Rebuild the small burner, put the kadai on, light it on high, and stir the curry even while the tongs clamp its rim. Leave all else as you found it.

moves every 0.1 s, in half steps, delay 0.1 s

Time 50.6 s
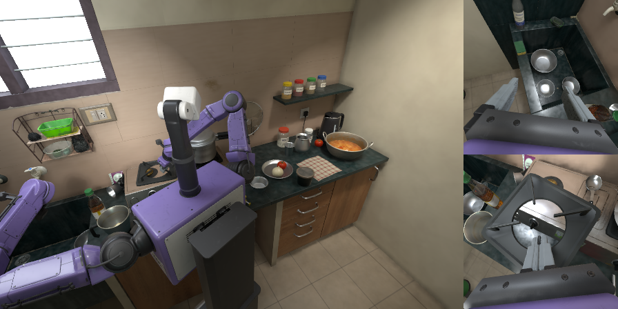C534 R401675484454584528551500586005e499587479 L295664391436576502503500600088e351627309

R439544594501488501500
R437544596501488501500
R437542596503490503500
R437540593503490503500
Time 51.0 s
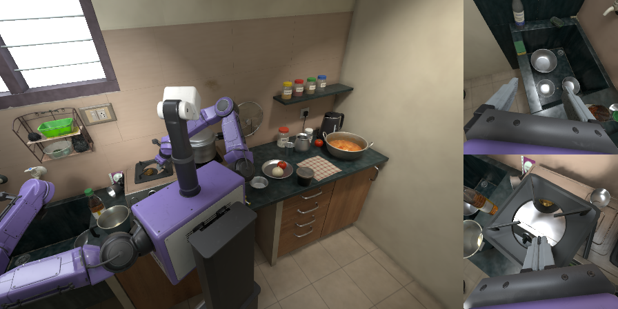C534 R390684501452584524544500590005e490597486 L295664391436576502503500600088e351627309

R444538586503490503500
R456530569
R470520549501494504500
R481508527
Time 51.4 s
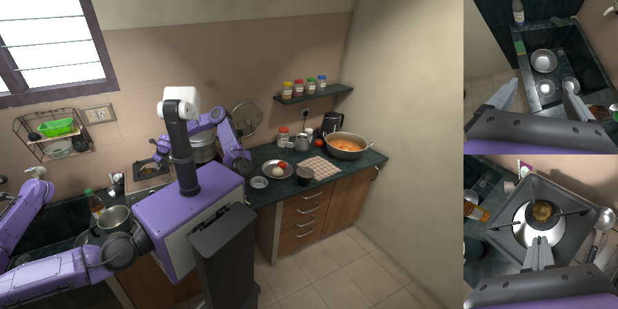C534 R379692517450584521539500592005e481611493 L295664391436577502503500600088e351627309

hold
R499496501501500501500
hold
hold
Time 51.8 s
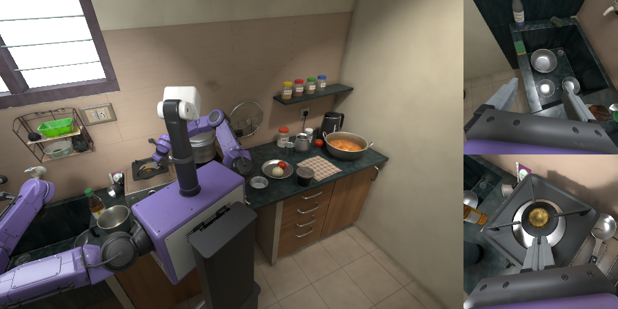C534 R377693519449584521538500593005e481612493 L295664391436577502503500600088e351627309

hold
hold
R491504503
R480514506
R466532511
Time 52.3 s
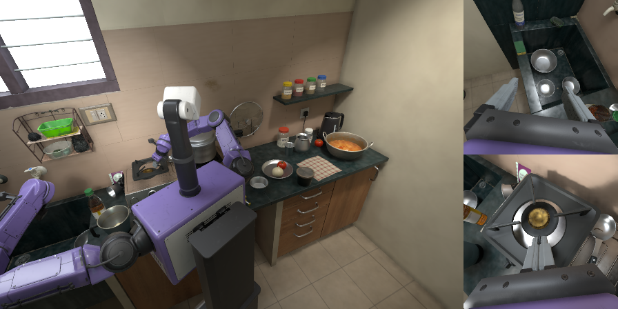C534 R377693520450584521538500593005e480612493 L295664391436576502503500600088e351627309

R459544515
R463550514
R474548511
R486540506
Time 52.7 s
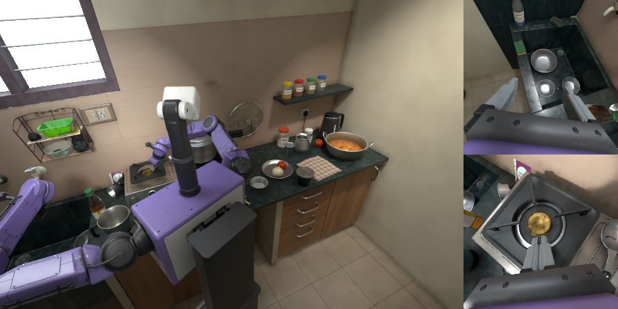C534 R370701522450584520538500593005e473619493 L295664391436577502503500600088e351627309

R496530501
R500520500
R503512500
hold
